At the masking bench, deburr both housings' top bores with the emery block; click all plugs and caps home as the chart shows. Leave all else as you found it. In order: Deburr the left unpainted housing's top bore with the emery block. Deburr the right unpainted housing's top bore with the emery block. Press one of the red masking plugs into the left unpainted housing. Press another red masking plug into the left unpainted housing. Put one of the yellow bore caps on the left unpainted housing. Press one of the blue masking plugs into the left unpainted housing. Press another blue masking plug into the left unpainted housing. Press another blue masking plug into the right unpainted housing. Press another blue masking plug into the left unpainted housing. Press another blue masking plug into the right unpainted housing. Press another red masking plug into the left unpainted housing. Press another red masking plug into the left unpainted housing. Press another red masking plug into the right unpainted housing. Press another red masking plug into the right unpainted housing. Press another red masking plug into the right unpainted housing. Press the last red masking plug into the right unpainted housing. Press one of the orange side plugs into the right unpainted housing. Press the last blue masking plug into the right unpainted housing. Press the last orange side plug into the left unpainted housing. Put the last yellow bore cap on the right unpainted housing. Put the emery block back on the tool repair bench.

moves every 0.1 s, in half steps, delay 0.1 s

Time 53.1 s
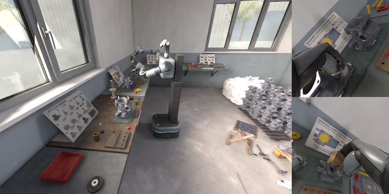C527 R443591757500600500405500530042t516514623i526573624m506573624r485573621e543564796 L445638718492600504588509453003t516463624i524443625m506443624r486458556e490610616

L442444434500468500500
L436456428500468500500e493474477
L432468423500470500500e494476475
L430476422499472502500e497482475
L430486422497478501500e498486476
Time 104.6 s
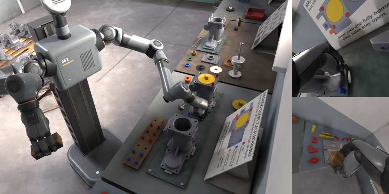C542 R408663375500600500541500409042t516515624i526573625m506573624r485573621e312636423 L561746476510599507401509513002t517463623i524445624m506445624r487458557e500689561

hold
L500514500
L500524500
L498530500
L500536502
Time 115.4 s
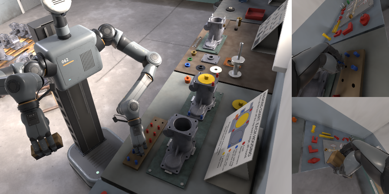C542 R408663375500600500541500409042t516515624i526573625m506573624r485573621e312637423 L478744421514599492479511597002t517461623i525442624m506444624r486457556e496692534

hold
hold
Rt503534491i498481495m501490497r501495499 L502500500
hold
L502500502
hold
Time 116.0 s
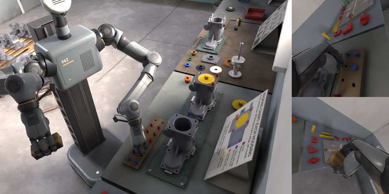C542 R408663375500600500541500409042t516515624i526573625m506573624r485573621e312637423 L478744421514599492479511597002t517461623i525442624m506444624r486457556e496692534

hold
hold
L498504500502500500500t500490497i499507498
L498506500504500499500
L498506500506500499500
L498506500
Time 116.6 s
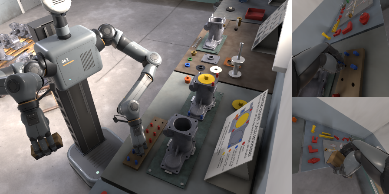C542 R408663375500600500541500409042t516515624i526573625m506573624r485573621e312637423 L478745422514599494479509597002t517461623i524442624m506444624r486457556e496692534

L500510500502500500500
L502512500t500494498i500505499m500503499
L502510498
L502508498i500506498
L500508500m500504498
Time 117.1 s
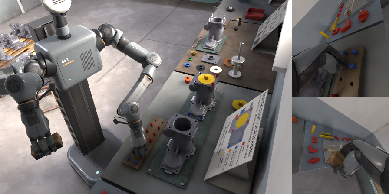C542 R408663375500600500541500409042t516515624i526573625m506573624r485573621e312637423 L479748421514599496479507598002t517462623i524442625m506444624r486457556e495693532

L500508500
hold
hold
Lt500494498i500504499m500503499
Lt500498500i500501500m500501500
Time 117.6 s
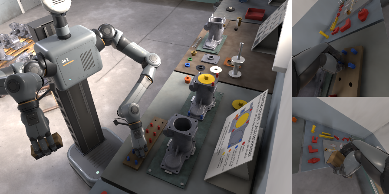C542 R408663375500600500541500409042t516515624i526573625m506573624r485573621e312637423 L479749421514599496479507598002t517462623i524442624m506444624r486457556e495693532

Lt500501500i500499500m500499500
Lt500502500i500499500m500499500
Lt500503500i500498500m500498500
Lt500503500i500498500m500497500
Lt500508500i501495500m500493500r500501502
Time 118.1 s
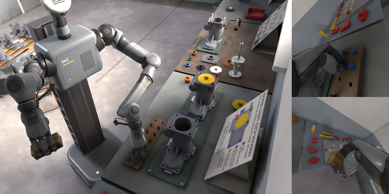C542 R408663375500600500541500409042t516515624i526573625m506573624r485573621e312637423 L479749421514599496479507598006t517464623i525439625m506442625r486457556e495693532

Lt500510500i501493499m500491500r500501505
Lt500510500r500502506
Lt500508500i500499500m500498500r500502506
Lr500501505
Lm500501500r500500504
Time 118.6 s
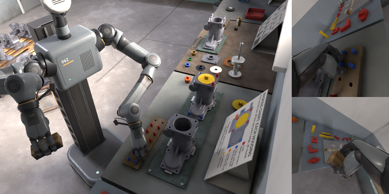C542 R408663375500600500541500409042t516515624i526573625m506573624r485573621e312637423 L479749421514599496479507598024t517474623i525434624m506434625r487460564e495693532

Lt500502501
L500498500t500501501
L500494500t500500501
L500492500498500498500
L498490500496500497500t500497500
Lt500497500
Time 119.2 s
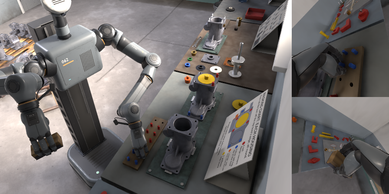C542 R408663375500600500541500409042t516515624i526573625m506573624r485573621e312637423 L479748421515599495479508597023t517475624i525435624m506435625r487460566e495693533

hold
hold
Lt500494500i500504500m500505500
Rt502534491i498481495m501490497r501495499
Lt500494500i500505500m500505500
Lt500495500i500505500m500505500
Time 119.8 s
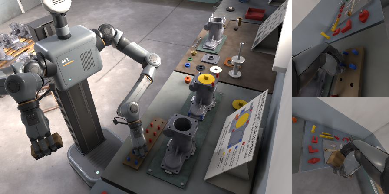C542 R408663375500600500541500409042t516515624i526573625m506573624r485573621e312637423 L478748421515599495479509597012t517467624i525438625m506439625r487460566e495693533

Lt500495500i500505500m500505500
Lt500494500i500505500m500505500
Lt500500499m500500499
Lt501489496i500504498m500505497r500500499
Lt503479492i499508496m500509495r500500497
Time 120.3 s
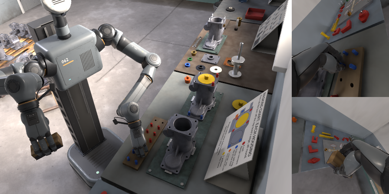C542 R408663375500600500541500409042t516515624i526573625m506573624r485573621e312637423 L478747421515599494479509597006t516465624i524443625m506442625r487460566e495693533

Lt503476491i499510496m500511495
Lt502482493i499508497m500509496r500500497
Lr500500497
Lr500500497
Lr500500497
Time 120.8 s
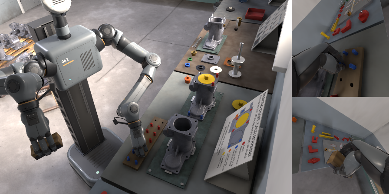C542 R408663375500600500541500409042t516515624i526573625m506573624r485573621e312637423 L478748421515599495479509597002t517462623i524443624m506443624r487460562e495693533

hold
Lr500499497
hold
L500492500t502485495i499507498m500508497
L500476500t502487496i500506498m500507497r500499499
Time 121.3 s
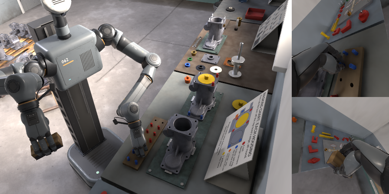C542 R408663375500600500541500409042t516515624i526573625m506573624r485573621e312637423 L478748421515599495479509597003t517462623i524443624m506443624r487459558e495693533

L509466497t501488496
L522468490t501489496i500505498m500506497r500499499e511474494
L543470477500502500500
L562466462500506500500t501490497
L573470454500508500500m500505498
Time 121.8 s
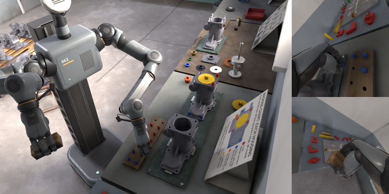C542 R408663375500600500541500409042t516515624i526573625m506573624r485573621e312636423 L487738416515599494481509598003t517463623i524443624m506443624r486457556e498686530

L580476449500510500500t501489496
L573490456500508502500t501487496m500506497
L557500464498506502500t502486495i500506498m500507497
L536514478
L514526490
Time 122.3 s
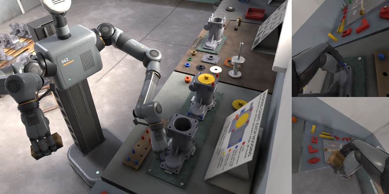C542 R408663375500600500541500409042t516515624i526573625m506573624r485573621e312636423 L504737406514599493487509599003t517462623i524443624m506443624r486457556e497681522

L502528498t501487496
hold
hold
hold
L500500502
L500502502500500498500t502485494i499507497m500508496
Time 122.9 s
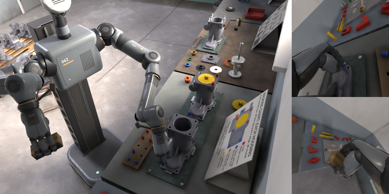C542 R408663375500600500541500409042t516515624i526573625m506573624r485573621e312636423 L504740405514599493487509599003t517462624i524443624m506443625r486457556e496683522

L495510505499500496500t503477490i499511495m500512494
L491518506499500494500t503475489i499512495m500513494e501504504
L495516505e500504502
L500510500t503476490e497506495
L502512498e496504497
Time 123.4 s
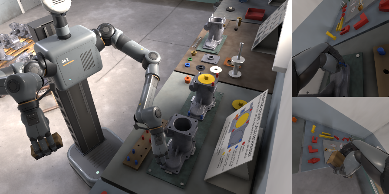C542 R408663375500600500541500409042t516515624i526573625m506573624r485573621e312637423 L503743406518598493487510599002t517462623i524444624m506443625r486457556e495685522

L502510498
Rt504534491i497481495m501490497r501495499 L502512498
L500516500
hold
L500506502
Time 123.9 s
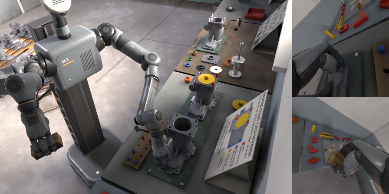C542 R408663375500600500541500409042t516515624i526573625m506573624r485573621e312637423 L504746406518598492488510599002t517462623i524444624m506443625r486457556e495686522

hold
L500506500
R500500500 L500508500
L500516500
L500524500
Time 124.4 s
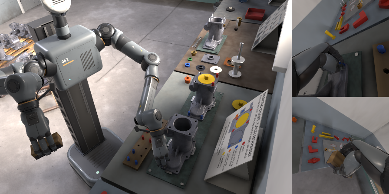C542 R407663375500600500541500409042t516515624i526573625m506573624r485573621e312636423 L504746406518598492488510599002t516462623i524444624m506443625r486457556e494686522

L500532500
L500538500
hold
hold
L500522500
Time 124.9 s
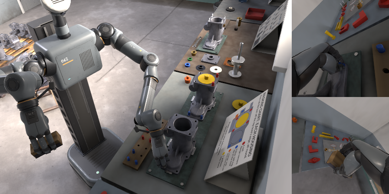C542 R407662376500600499541500409042t516515624i526573625m506573624r485573621e312636423 L503747406519598491488511599001t516462623i524445624m506443624r486457556e494687521

R503504492 L500508500
L500498498
L500490500
hold
hold
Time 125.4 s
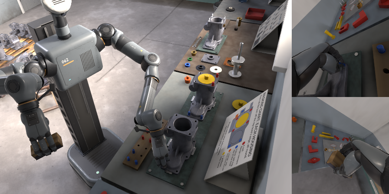C542 R408663375500600500541500409042t516515624i526573625m506573624r485573621e312636424 L504747406517598493487509599002t516462623i524444624m506443625r486457556e495686522

R500498502 L500492500
hold
hold
R500498502 L500496500t502481493i499508497m500510495
L500500500t501493498i500503499m500503499
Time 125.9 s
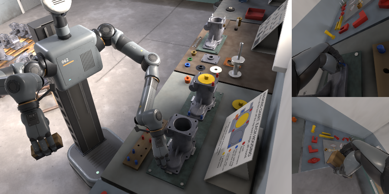C542 R408663375500600500541500409042t516515624i526573625m506573624r485573621e312637423 L504746406517598493488509599002t516462623i524444624m506443625r486457556e495686522

L500502500t500501500i500499500m500499500
L500500500t500499500
L500486500t500500499m500499500
L498470502t500500499i500499500m500499500
L490464508498494502500t500504499i500495499m500496499r500500501
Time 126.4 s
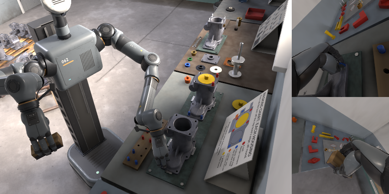C542 R408663375500600500541500409042t516515624i526573625m506573624r485573621e312637423 L504745406517598492488510599006t516465624i524442624m506441625r486457556e495685522

L481472517497486504500t500508500i501493500m500494499r500501505
L469478523497476506500
L462476528497470508500i500497501r500501505e503512519
L460478527496466509500r500501505e501512516
L460480527496466509500r500501505
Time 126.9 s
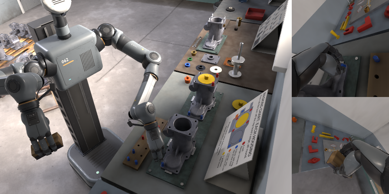C542 R408663375500600500541500409042t516515624i526573625m506573624r485573621e312637423 L496737411514599492468512594020t516471623i525435624m506435624r487459562e496687527

L462484528495466507500
L461486525495466507500
L459492525496466509500
L459496523496466509500
L459504523497466508500
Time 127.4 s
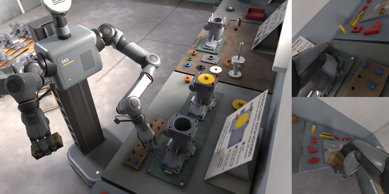C542 R408663375500600500541500409042t516515624i526573625m506573624r485573621e312637423 L487733417509599491442513580020t516472623i525435625m506435624r487460566e494692529

L457510523497466508500e477524490
L455514522494466509500e475526489
L455516522494466509500e472530489
L454518520497470508500e470530488
L458520519497474506500e472526489
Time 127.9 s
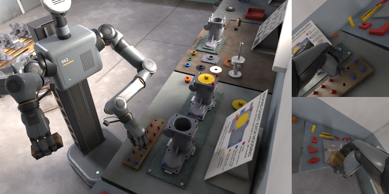C542 R408663375500600500541500409042t516515624i526573625m506573624r485573621e312637423 L474736424504599487417510554020t516472623i525435625m506435624r487460566e486702526

L471524513499482504500
L487526506500492502500
L496516501
hold
hold
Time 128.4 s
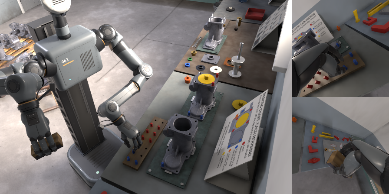C542 R408663375500600500541500409042t516515624i526573625m506573624r485573621e312637423 L469741426503599486411509545020t516472623i525435625m506435624r487460566e483705526

hold
L502514500
L504526503t500498500i500503500m500502500
L502530502t500496500i500505500m500504500
L500524500m500504500
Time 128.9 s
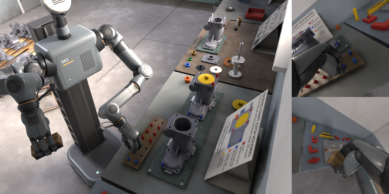C542 R408663375500600500541500409042t516515624i526573625m506573624r485573621e312637423 L469745426503599487411509545018t516471623i525437625m506436624r487460566e483706526

L500514500t500496500i500505500m500505500
Lt500497500i500505500m500505500
Lt500497500i500505500m500505500
Lt500496500i499506500m500505500
Rt502534491i497481495m501490497r501495499 L500496502t500501500i500501500m500505500
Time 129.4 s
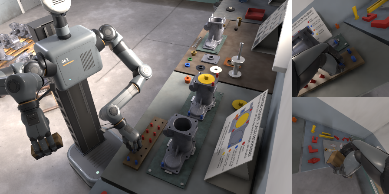C542 R408663375500600500541500409042t516515624i526573625m506573624r485573621e312637423 L469748426503599487411509545007t516466623i524443625m506443625r487460566e482707527

L500480502t501496499i500503499m500502499
L504460503t502487496i499507497m500504497r500500498
L520442516t502485495r500500497e523482508
L539432531t501488496r500500497e536476527
L559430547t501488497m500505498r500500497e540476546
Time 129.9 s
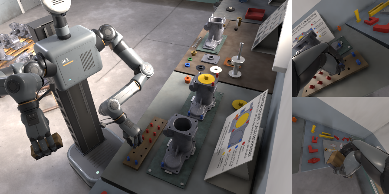C542 R408663375500600500541500409042t516515624i526573625m506573624r485573621e312637423 L472738428503599486411509545003t517465623i524445625m506445624r487460564e484705528

L569434557t501488496i499508497r500500497e540478560
L572440562t502487496m500506497r500500497e539476566
L574444562502502500500r500500497e538472572
L574448564e533470577
L573450566500502500500r500499497e526470580
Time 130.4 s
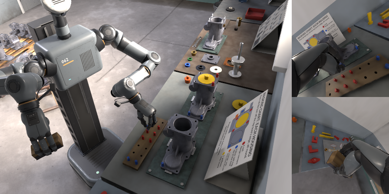C542 R408663375500600500541500409042t516515624i526573625m506573624r485573621e312637423 L492720446503599487412509546003t517465623i524445625m506445624r487460559e497696548

R498498502 L575452568500504500500e521466585
R500498502 L575456570e515464588
L576460575500502500500t501488496r500499499e508460591
R500500500 L576464577500502500500e501458594
L573468578e493454594
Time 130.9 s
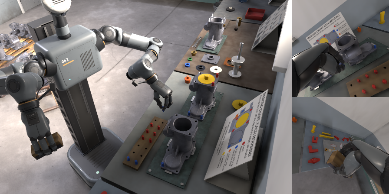C542 R408663375500600500541500409042t516515624i526573625m506573624r485573621e312637423 L513708466502599486413509548003t516464623i524446625m506445624r487458557e500686572

L573472582500502500500
L572476584
L572480586500502500500
L569482588500502500500
L569484588500502500500
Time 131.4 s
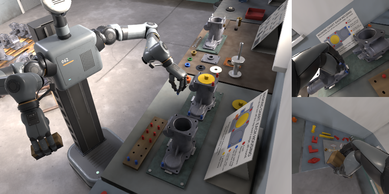C542 R408663375500600500541500409042t516515624i526573625m506573624r485573621e312637423 L532702489502599486414509551000t516463623i524446624m506446623r486458556e493672597

L570482584500502498500
L572480584502502498500
L574478585502502500500
L576476585500502500500
L577476581500502500500
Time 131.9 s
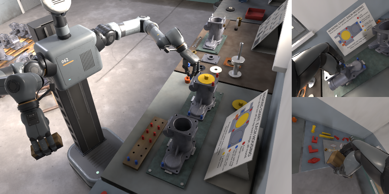C542 R408663375500600500541500409042t516515624i526573625m506573624r485573621e312637423 L549697509501599486415509553001t516463623i524446625m506446623r486458556e485670606

Rt504534491i497481495m501490497r501495499 L578480577
L579498571500502500500
L577520567
L563554554502502498500
L546584539
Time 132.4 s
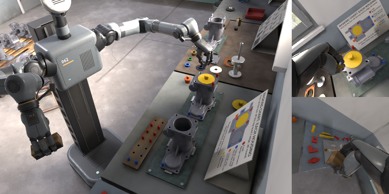C542 R408663375500600500541500409042t516515624i526573625m506573624r485573621e312637423 L570697529501599485417509554001t516463623i524444625m506446623r486458556e484672608

L526600523
L512600510t503490497m500504499r500499500e490532498
L504582503e490528498
L500560498e494520497
L498530498t502491497i499508497m500502499
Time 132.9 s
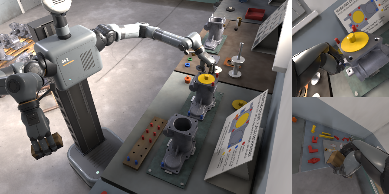C542 R408663375500600500541500409042t516515624i526573625m506573624r485573621e312637423 L576722533501599486417508555002t516464623i524444625m506447624r486457556e482681606

L498510500t502493498i499507497m500501499
hold
hold
L498512502503500496500t502488496i499511496m500503499
L496524501505500493500t502484494i499513495m500505498
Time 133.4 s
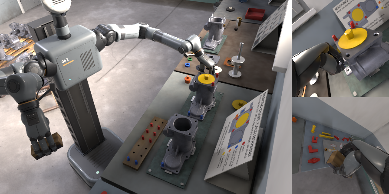C542 R408663375500600500541500409042t516515624i526573625m506573624r485573621e312637423 L575724533502599486417509555002t517464623i524444625m506447624r486457556e482681606

L494534501505500493500
L494534501i499513495
L498526500500500500500
L502516500
L502508500
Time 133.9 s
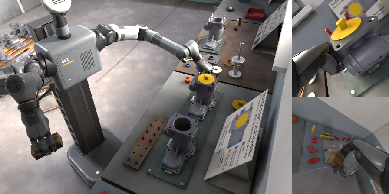C542 R408663375500600500541500409042t516515624i526573625m506573624r485573621e312637423 L575732533505599489417510555001t516463623i524444625m506447624r486457556e480685606

L502508500
L500512500
L500518500
hold
L500506502t503483494i499514494
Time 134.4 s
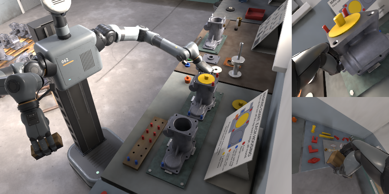C542 R408663375500600500541500409042t516515624i526573625m506573624r485573621e312637423 L575734533505599489417510555001t516463623i524444625m506447624r486457556e480686605

Lt503481493i499515494m500506497
Lt503479491i499517493m500508496
L500508502t503477491
L500516502
L500524502
L500530502
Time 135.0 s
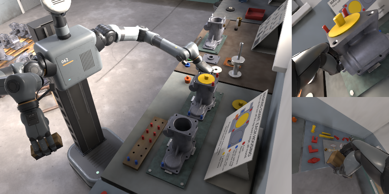C542 R407663375500600500541500409042t516515624i526573625m506573624r485573621e312637423 L575734533506599489417511555000t516463623i524444625m506447624r486457556e480686605

L500538502
R506500499 L500538500i499515494m500509495
L500534502
R508500499 L502522502
L502506502
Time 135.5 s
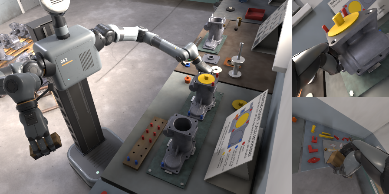C542 R407663375500600500541500409042t516515624i526573625m506573624r485573621e312636423 L575735533507599489418512555000t516463623i524444625m506447623r486457556e480687605

L502498500
R504498501 L502490500
L500488500
L500490500
R500498500 L500490502
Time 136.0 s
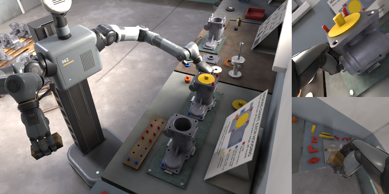C542 R408663375500600500541500409042t516515624i526573625m506573624r485573621e312636424 L575734533505599490417510555001t516463623i524444625m506447624r486457556e480686605

hold
hold
L500496500t502483493i499512495m500508495
L502500500t501494498i500504499m500503499
R498500502 Lt500501500i500499500m500499500
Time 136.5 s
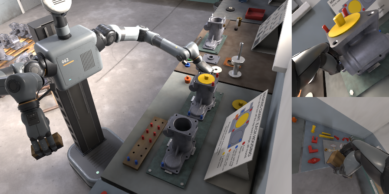C542 R408663375500600500541500409042t516515624i526573625m506573624r485573621e312637423 L575734533505599489417510555001t516463623i524444625m506447624r486457556e480686605

L500498502
L500482502i500499500m500498500
L500458502t500501500i500499500m500498500
L498428500t500504500i500496499m500494500
L496410497t500507500i501492499m500491500r500502504
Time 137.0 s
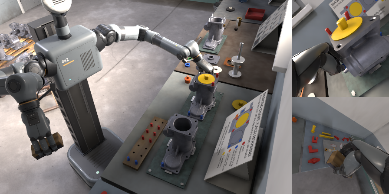C542 R408663375500600500541500409042t516515624i526573625m506573624r485573621e312637423 L575728533505599489417510555006t516465623i525441626m506444624r486457556e481683607

R496500499 L496398489500498502500t500505500i501494499r500501505
L495398481r500501505
L489400470r500501505e519456495
Rt503534491i497481495m501490497r502494499 L479408458500498500500m500499500r500501505e519454493
L464430439r500501504
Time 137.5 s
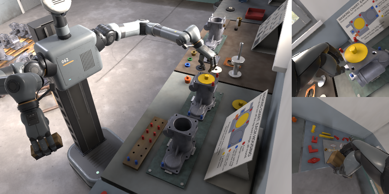C542 R408663375500600500541500409042t516515624i526573625m506573624r485573621e312636424 L573704529505599489417510554019t516471623i525435624m506436624r487459563e484674607

L453458422500498502500
L446484415500498502500
L440504416
R502498500 L433514421498498500500
L428518424498498502500
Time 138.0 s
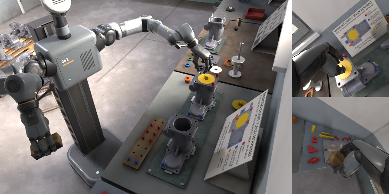C542 R408663375500600500541500409042t516515624i526573625m506573624r485573621e312636424 L561694509505599489416510553020t516471623i525434624m506435624r487460567e490668602

L424520425498498502500
R500500500 L424520427
L421522429500498502500
L421522431500498502500
L419520430
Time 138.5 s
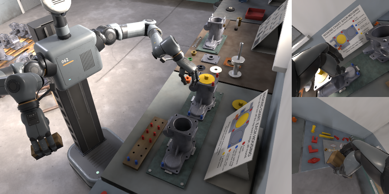C542 R408663375500600500541500409042t516515624i526573625m506573624r485573621e312637423 L538700487504599488414509550020t516471623i525434624m506435624r487460567e496674591

L419522430498498502500
L421522431
L419524430e516538426
L421526431500498500500e512536421
L423526429e507538416
